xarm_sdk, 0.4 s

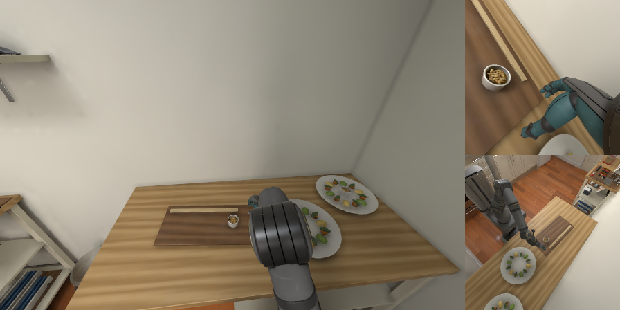R 531 4 72, 1 0 -100, 98 21 1, 72, tips 13 -3 104, 20 82 106, 5 82 105. Base. Camera 29 151 688, 85 -8 -52, -9 -100 0
arm.set_servo_cartesian([530.8, 3.9, 71.9, 179.6, 0.0, 102.3])
arm.set_gripper_position(764)
arm.move_thumb(12.9, -3.0, 104.2)
arm.move_index(20.1, 82.4, 105.5)
arm.move_middle(5.3, 81.7, 105.1)
base.move(0.0, 0.0, 0.0)

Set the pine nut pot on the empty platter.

arm.set_servo_cartesian([533.7, 142.6, 65.2, 179.9, 0.2, 93.3])
arm.set_gripper_position(761)
arm.move_thumb(13.1, -3.1, 104.2)
arm.move_index(20.2, 82.5, 105.5)
base.move(0.0, 0.1, 0.0)
